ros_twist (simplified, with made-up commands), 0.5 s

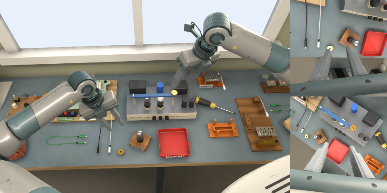R 595 46 318, 10 26 -96, 44 -88 -19, 55. L 512 303 168, 1 -27 -96, 31 -91 26, 41. Base. Camera 39 163 957, 61 2 -79, 0 -100 -3

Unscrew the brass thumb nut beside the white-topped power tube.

right_twist: {linear: {x: 0.118, y: 0.015, z: -0.142}, angular: {x: -0.37, y: 0.22, z: -0.59}}
right_gripper: {position: 0.045}
left_twist: {linear: {x: 0.095, y: 0.026, z: 0.054}, angular: {x: -0.34, y: -0.67, z: -1.52}}
left_gripper: {position: 0.041}
cmd_vel: {linear: {x: 0.000, y: 0.000}, angular: {z: 0.000}}
